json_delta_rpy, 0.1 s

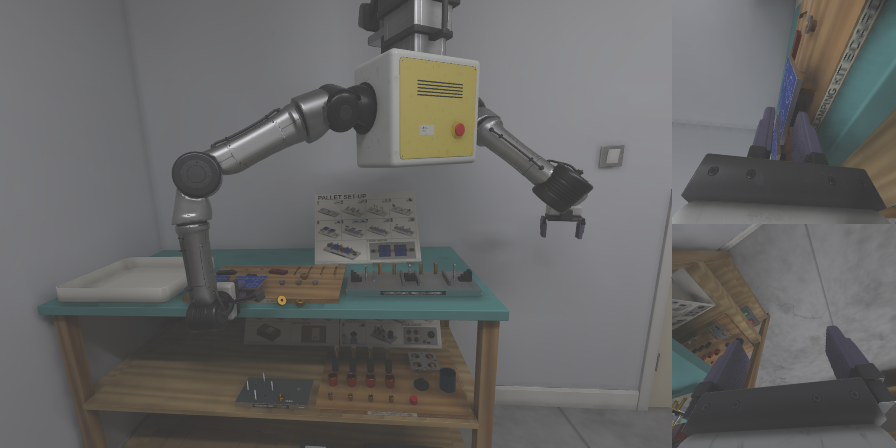R -119 -560 937, 1 0 -100, -76 -65 -1, 94. L 190 501 871, 83 -55 -5, -4 3 -100, 24. Base. Camera -714 638 1228, 87 -45 -20, -47 -88 -4

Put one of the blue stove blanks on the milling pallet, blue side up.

{"left": {"position": {"x": 4.5, "y": -2.6, "z": 0.5}}}
